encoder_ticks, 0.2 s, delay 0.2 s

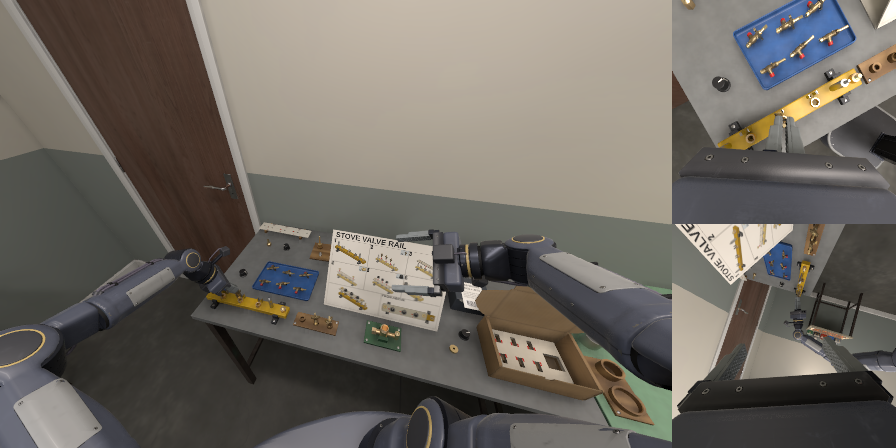R joints 34 -16 0 120 51 72 46, 355 -236 417, 54 72 -43, -84 40 -36, 110. L joints 38 61 51 75 -52 55 -44, 609 230 117, 19 -34 -92, -87 -49 0, 5. Torso joints 572. Base. Head -13 39. Camera 56 -19 798, 76 -17 -62, -22 -97 0
2434,1870,2043,3418,2630,2869,2572,110,2481,2744,2627,2900,1460,2679,1551,5,572,0,0,2048,1902,2487

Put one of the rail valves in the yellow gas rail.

2434,1870,2043,3418,2630,2869,2572,110,2481,2751,2621,2905,1454,2663,1553,0,572,0,0,2048,1902,2487
